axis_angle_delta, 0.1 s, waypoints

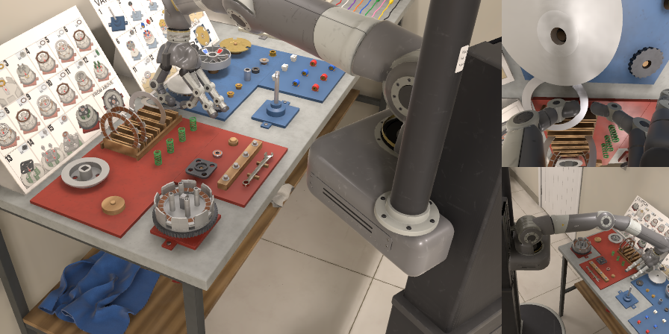R 765 92 31, -18 19 -97, -86 -50 6, 15, tips 0 -20 157, 30 125 157, 0 18 160, -30 125 157. Base. Camera -438 689 862, 65 -45 -61, -57 -82 1

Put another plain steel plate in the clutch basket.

position: 0.0 0.0 -0.1; rotation: 0.96 0.00 -0.26 0.7; gripper: 1.6; thumb: 0.0 0.0 0.0; index: 0.0 0.0 0.0; middle: 0.0 0.1 0.0; ring: 0.0 0.0 0.0
base: 0.0 0.0 0.0
